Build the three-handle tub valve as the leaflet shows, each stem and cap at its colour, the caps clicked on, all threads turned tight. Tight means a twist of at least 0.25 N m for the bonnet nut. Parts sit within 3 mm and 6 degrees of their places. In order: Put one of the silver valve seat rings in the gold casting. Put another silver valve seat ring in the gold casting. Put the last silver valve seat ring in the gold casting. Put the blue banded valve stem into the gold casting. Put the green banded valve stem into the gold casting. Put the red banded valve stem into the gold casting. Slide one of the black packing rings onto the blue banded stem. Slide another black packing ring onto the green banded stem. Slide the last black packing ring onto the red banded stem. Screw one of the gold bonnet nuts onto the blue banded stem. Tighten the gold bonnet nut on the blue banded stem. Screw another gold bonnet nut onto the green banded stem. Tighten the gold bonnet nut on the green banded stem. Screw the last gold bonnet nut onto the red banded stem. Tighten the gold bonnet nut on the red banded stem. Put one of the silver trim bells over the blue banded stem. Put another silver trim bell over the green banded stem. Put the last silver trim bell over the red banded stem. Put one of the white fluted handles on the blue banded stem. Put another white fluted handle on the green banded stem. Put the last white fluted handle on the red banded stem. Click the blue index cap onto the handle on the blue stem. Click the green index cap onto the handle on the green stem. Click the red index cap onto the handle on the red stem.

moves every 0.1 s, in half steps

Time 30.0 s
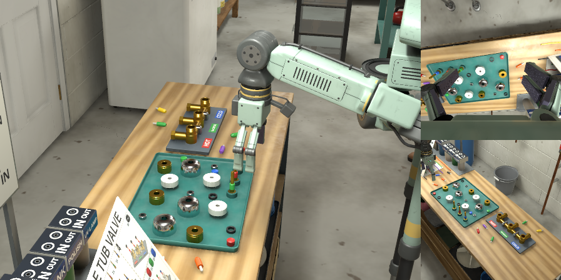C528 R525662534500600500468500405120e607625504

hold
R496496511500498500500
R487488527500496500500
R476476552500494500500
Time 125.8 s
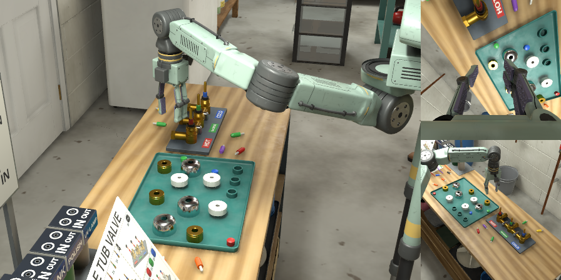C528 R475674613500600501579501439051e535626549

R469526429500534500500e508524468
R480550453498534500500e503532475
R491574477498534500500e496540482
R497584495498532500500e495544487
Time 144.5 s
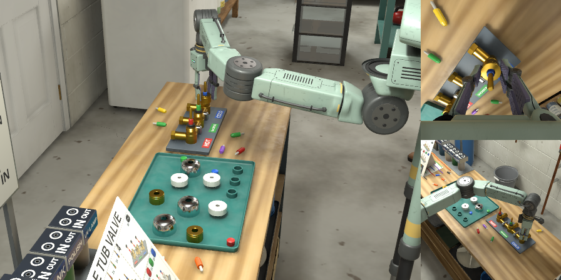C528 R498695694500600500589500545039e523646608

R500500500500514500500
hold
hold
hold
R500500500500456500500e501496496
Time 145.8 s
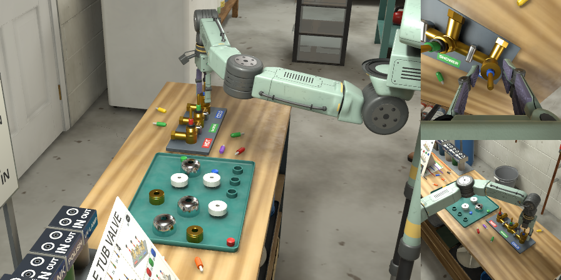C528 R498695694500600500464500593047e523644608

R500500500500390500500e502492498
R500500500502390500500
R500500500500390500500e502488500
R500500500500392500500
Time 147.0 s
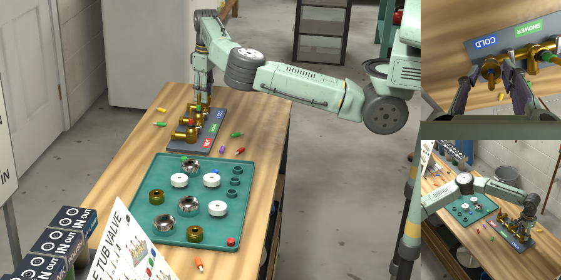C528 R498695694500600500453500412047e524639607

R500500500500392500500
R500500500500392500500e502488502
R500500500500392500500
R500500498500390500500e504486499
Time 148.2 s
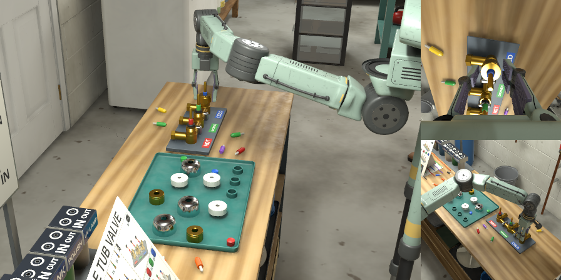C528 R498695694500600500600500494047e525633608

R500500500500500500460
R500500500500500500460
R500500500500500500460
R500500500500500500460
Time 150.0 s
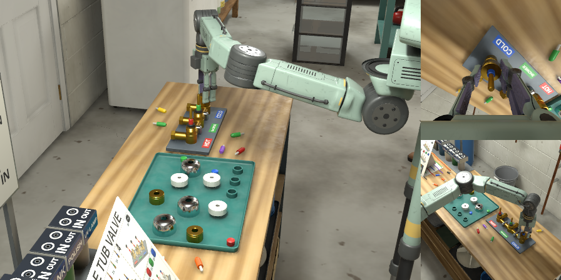C528 R498696694500600500541500409037e524637607

R500500500500610500500e498508500
R500500500500608500500
R500500500500610500500
R500500500500612500500e498508502
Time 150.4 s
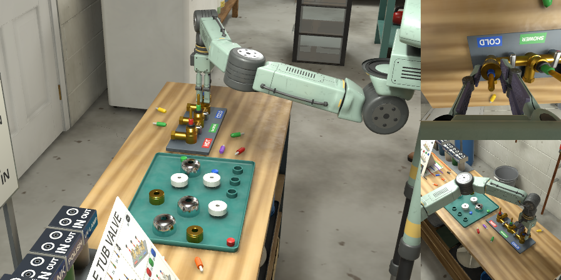C528 R498696694500600500473500404037e523640607

R500500500500610500500
R500500500500610502500
R500500500500612502500e498508500
R500500500500610502500
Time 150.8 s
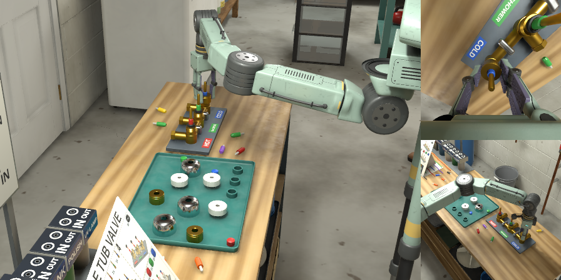C528 R498696694500600500412500452037e523642607

R500500500500610500500e500502500
R500500500500610500500
R500500500500612502500
R500500500500612502500e498504502
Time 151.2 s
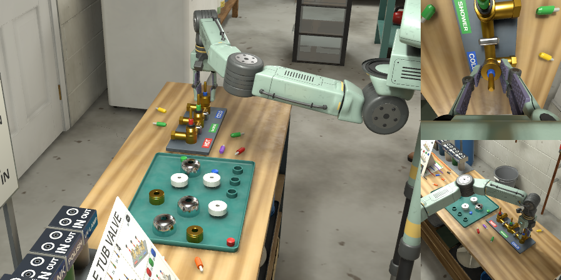C528 R498696694500600500408500539037e523644607

R500500500500610502500
R500500502500612502500e500502500
R500500502500610500500
R500500502500608500500e500504500
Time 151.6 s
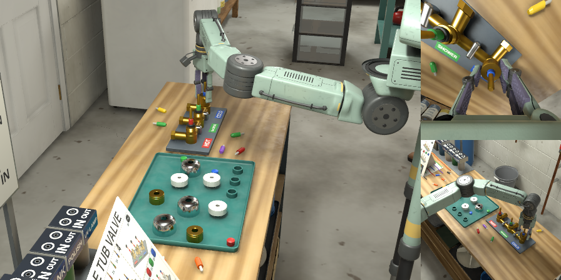C528 R498696694500600500454500589037e523644608

R500500500500610500500
R500500500500608500500e500506498
R500500500500610500500
R500500500500610500500e500500500
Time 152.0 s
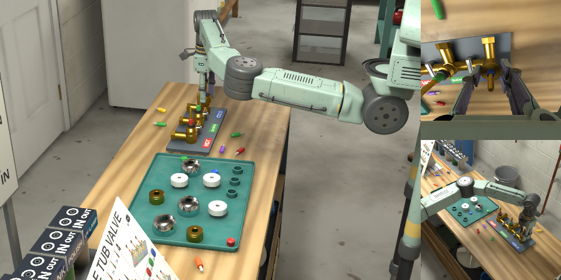C528 R498696694500600500541500591037e523646608

R500500500500606500500
R500500500500588500500
R502500500500566500510
R502500500500538500500e500496500
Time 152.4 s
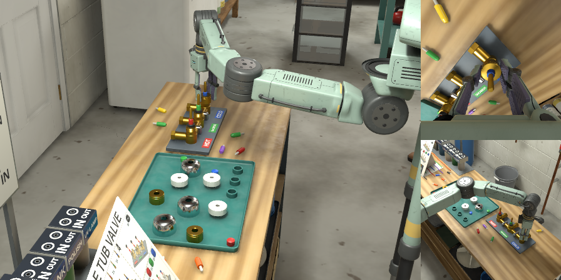C528 R498696694500600500587500549037e522647608

R502500500500514500500
hold
R500500500500500500500
hold
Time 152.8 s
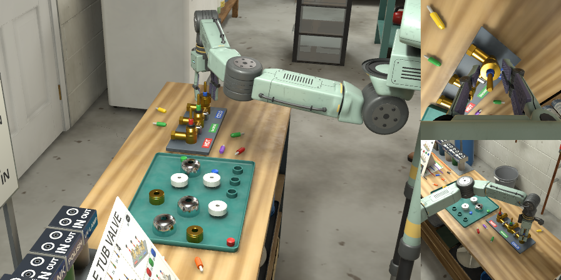C528 R498696694500600500590500543047e523646607

hold
hold
R500500500500456500500
R500500500500412500500
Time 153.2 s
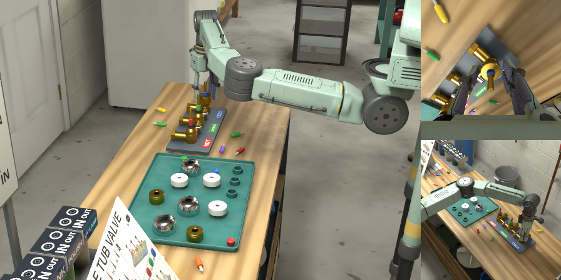C528 R498696694500600500579500561047e523646607

R500500500500392500500e500494502
R500500500500394500500
R500498500500392500500e502490498
R502500500500392500500
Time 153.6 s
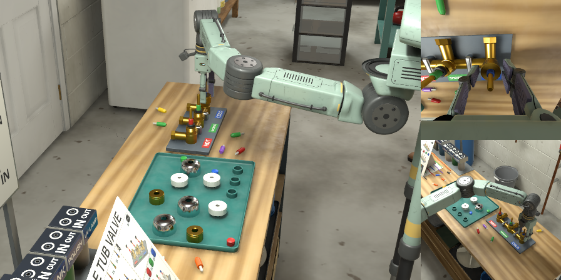C528 R498696694500600500523500597047e523645608

R500500500500392500500
R500500500500392500500e502494498
R500500500500392500500
R500498500500392500500e502488500
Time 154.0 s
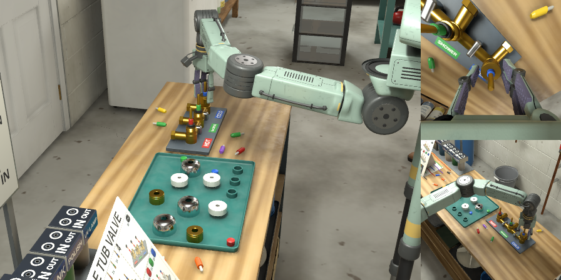C528 R498696694500600500440500580047e523644608

R500500500502392500500
R500500500502394500500
R500500500500394500500e502494498
R500500500500394498500
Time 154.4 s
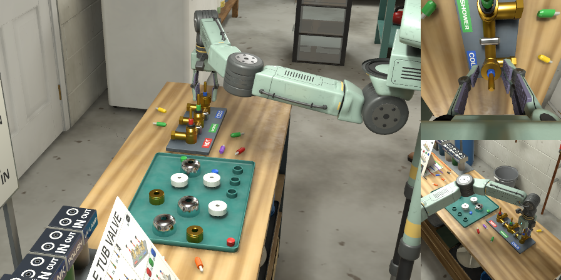C528 R498696694500600500401500515047e523643607

R500498500500390500500e502490500
R500500500500394500500
R500500500500412500500e502490500
R500500500500432500500
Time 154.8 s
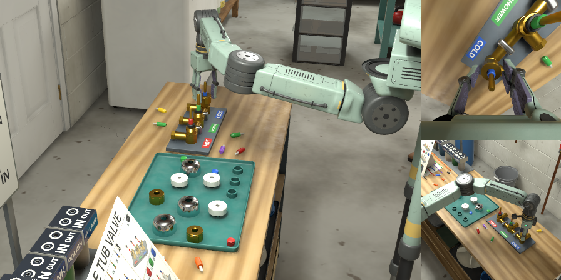C528 R498696694500600500415500448047e523641607

R500500500500462500500
hold
hold
R500498500500502500460
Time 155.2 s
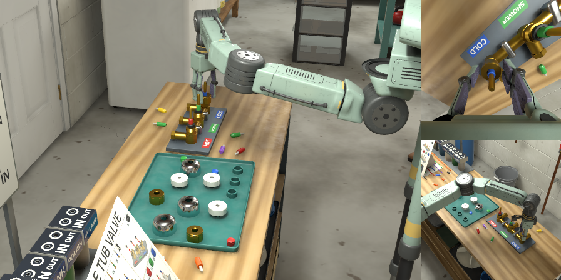C528 R498696694500600500421500439047e523641607

R500498500500500500460
R500500500500500500460
R500500500500500500460
R500500500500500500490
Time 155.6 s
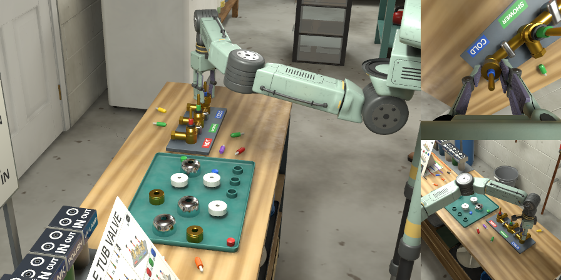C528 R498695694500600500421500439038e523641607

R500500500500500500490
R500500500500500500490
hold
hold
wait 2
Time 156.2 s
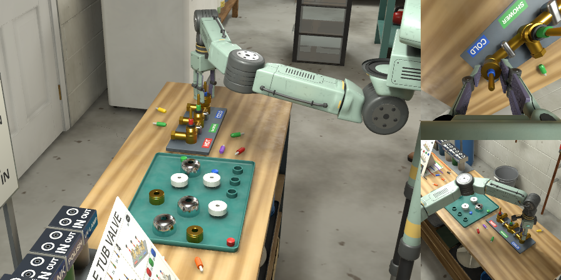C528 R498695694500600500421500439037e523641607

R500502500500538500500
R500502500500578500500e500504498
R500502500500594500500
R500502500500594500500
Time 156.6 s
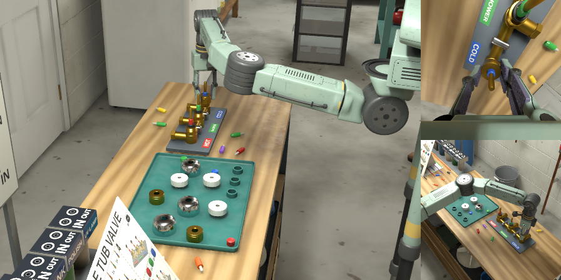C528 R498695694500600500401500487037e523642607

R500502500500596500500e498506500
R500502500500596500500
R500502500500596500500
R500502500500592500500e499504504
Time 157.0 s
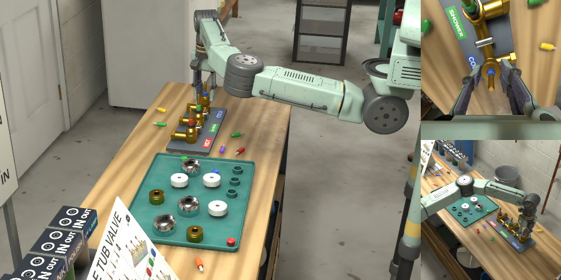C528 R498696694500600500411500546037e523644607

R500502500500578500500
R500502500500562500500
R500502500500550500500
R500502500500544500500e500498500
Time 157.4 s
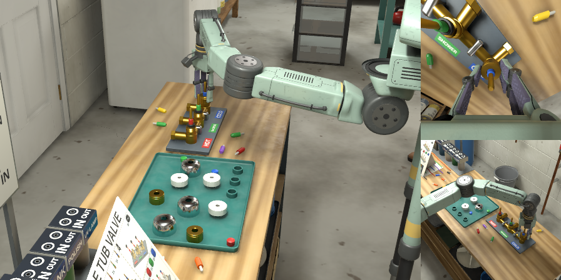C528 R498696694500600500442500582037e523645607

R500500502500542500500
R500500500500540500500
R500500500500540500500
R500500500500542500500
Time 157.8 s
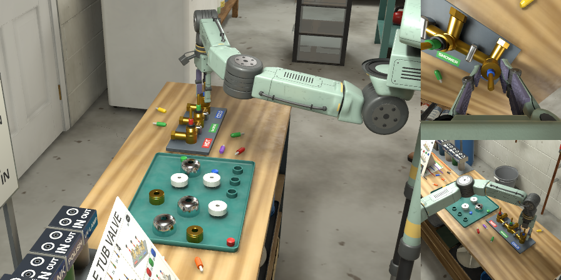C528 R498696694500600500469500595037e523645607

R500500500500542500500
R500500500500542500500e500498500
R500500500500542500500
R500500500500544500500
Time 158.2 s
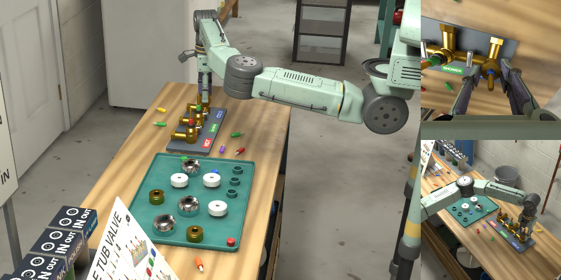C528 R498696694500600500502500600038e523645607

R502500500500544500500
R500500500500540500500
R500500500500526500500
hold
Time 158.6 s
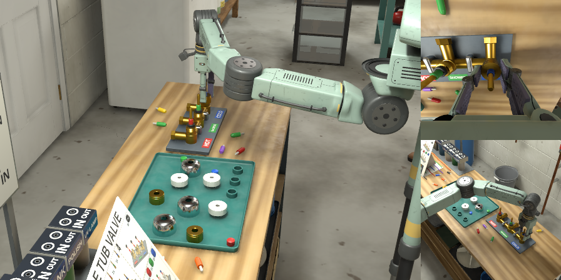C528 R498696694500600500523500597037e523646608

hold
R500500500500502500510
hold
hold
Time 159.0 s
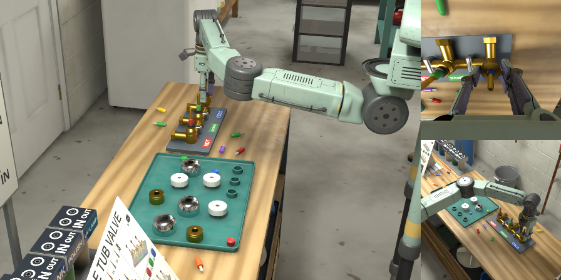C528 R498696694500600500524500597044e523646608

hold
hold
hold
R500478500500500500504e503480504
R500452500
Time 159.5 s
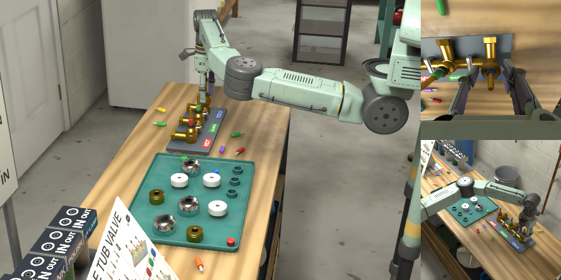C528 R498694694500600500524500597051e523645608

R502422500
R502408498500498500500
R497416484500486500500e508454500
R492432469500474500500
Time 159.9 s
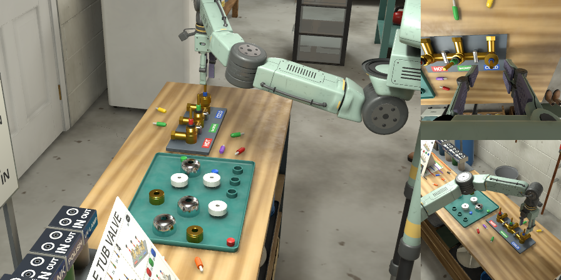C528 R498677693500600500521500598052e525636608

R486462442500466500500
R483488424500464500500
R479500415500462500500e492496418
R481502416500462498500e497494423
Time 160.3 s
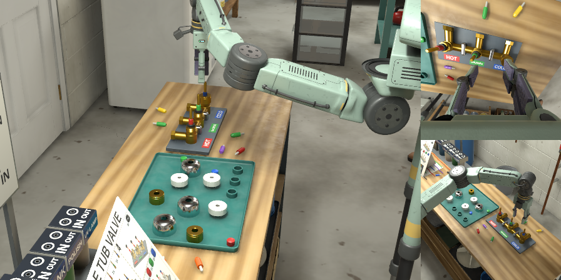C528 R495672679499600501496499600052e523633595

R481500414498460498500e501496422
R480502412500460498500e501500424
R479502415500462500500e505500425
R479500415500462500500e508500429
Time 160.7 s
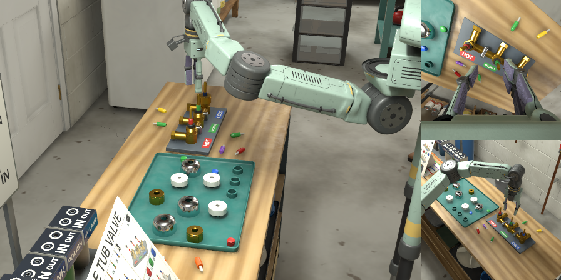C528 R490673661499600501468499595052e524633579

R481500414498462498500e513498432
R481500414500462498500e515498432
R481502414500462498500e516502436
R480500412500460498500e519500435
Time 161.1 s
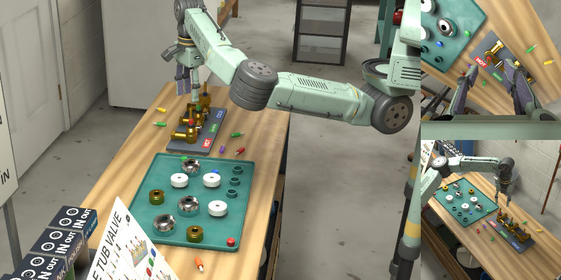C528 R486672642500600501442499582052e527633564

R481502416498462500500e521500441
R479504415498462500500e523498442
R481508418500462500500e523504444
R481512416500462498500e526504446
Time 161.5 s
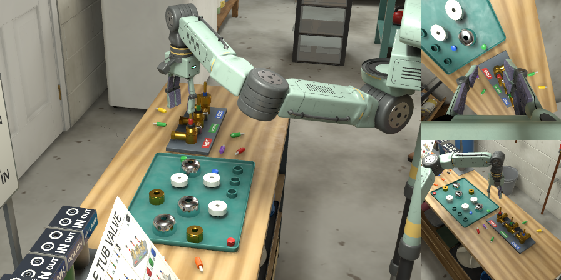C528 R482673625499600500422499563052e531633551

R481516416500462498500e526506448
R479518418500462500500e525506452
R480524420498462500500e525510454
R482528420498462500500e526512456
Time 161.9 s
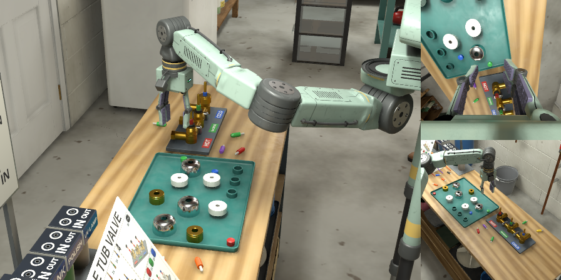C528 R478677609500600501409499542052e537635541

R481530418500462500500e524516458
R482532420500462500500e527512460
R482532420500462500500
R482532420500462500500
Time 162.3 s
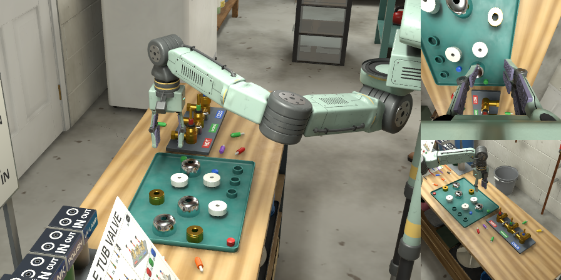C528 R474684590500600500401500511052e542638532

R482532422500462500500
R482534420498464500500e521512473
R483536424498474500500e522510475
R483540428500482500500
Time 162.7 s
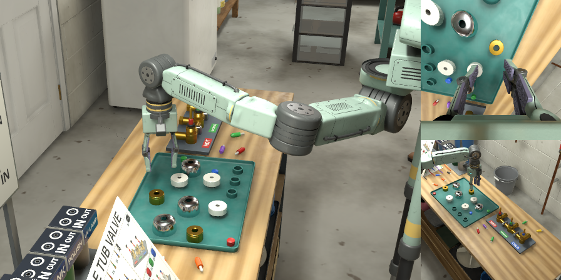C528 R470691574500600500401500487052e547641526

R488544451500492500500
R494540479
R499524494
hold
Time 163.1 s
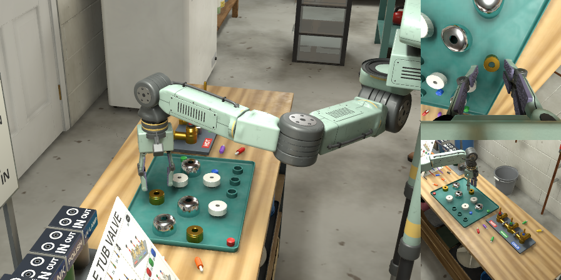C528 R469699567500600500401500483052e548646524

hold
hold
hold
R498512502
R496526503
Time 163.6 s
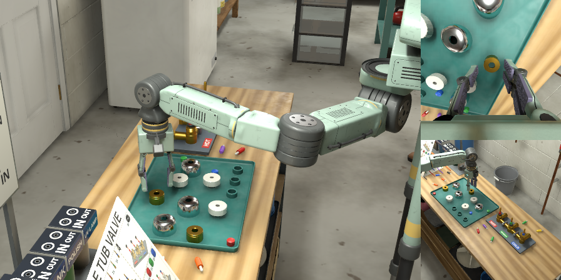C528 R469699567500600500401500483052e548646524

R496536503
R498536500
R500530500e502510498
R500524500e504502497
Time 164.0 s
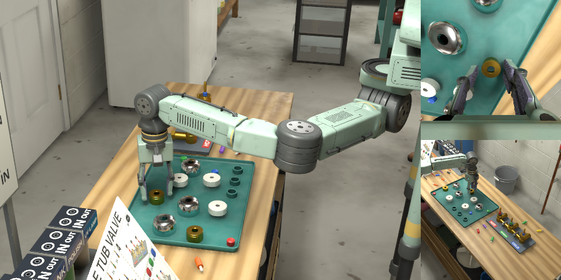C528 R468707567500600500401500483052e548650524

Re500500500
R500504500
hold
R500500500500500500460
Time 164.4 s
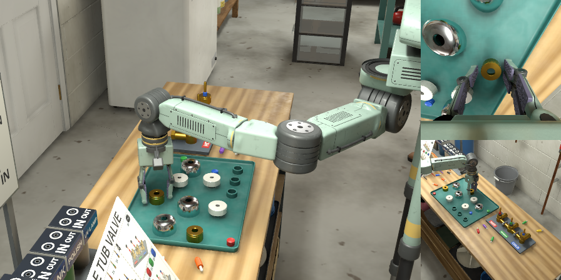C528 R468708568500600500401500483052e548650524

R500500500500500500460
R500500500500500500460
R500500500500500500460
R500500500500500500462
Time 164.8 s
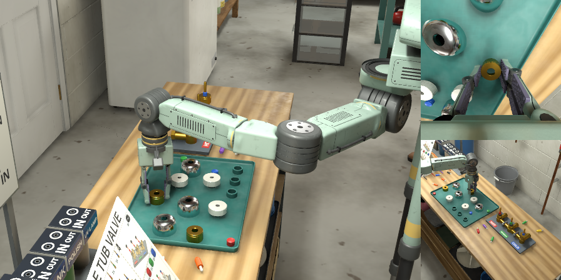C528 R468708568500600500401500483038e548650524

hold
hold
hold
hold
hold
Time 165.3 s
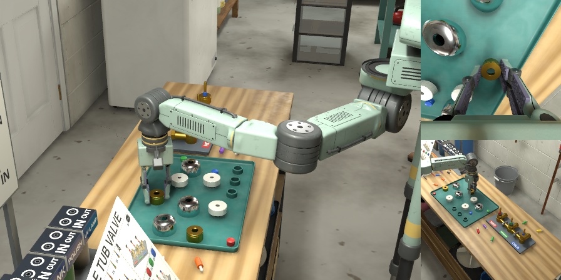C528 R468708568500600500401500483037e548650524

R500478500
R500454500500498500500
R501432504500496500500
R502426508500490500500
